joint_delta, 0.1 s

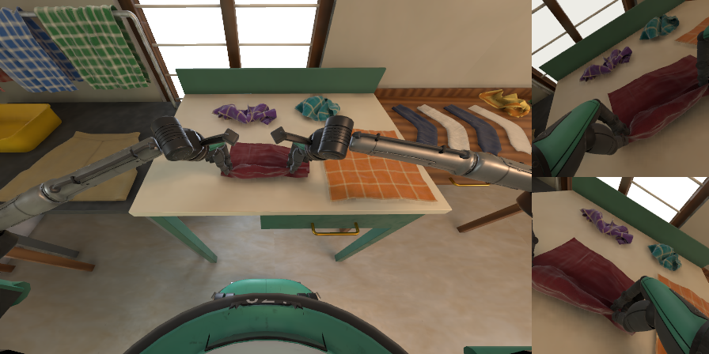R joints 74 50 -84 121 43 -71 81, 461 -81 883, -8 17 -98, 100 -1 -8, 0, tips 16 40 125, 25 49 125, 3 47 126, -10 41 58, -21 41 52. L joints 50 54 -58 124 41 -73 65, 457 118 883, -8 -18 -98, -100 3 8, 0, tips 14 -39 125, 24 -49 125, 7 -51 127, -10 -41 57, -22 -41 52. Torso joints 260. Base. Head 0 48. Camera 124 0 1303, 58 0 -81, 0 -100 0

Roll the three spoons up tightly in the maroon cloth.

R495505497513466504514500t502519493i496491496m502491495r500501499l500501499 L491507498512470514511500t502478491i497509496m498511494r500498499l500499499 B500500500
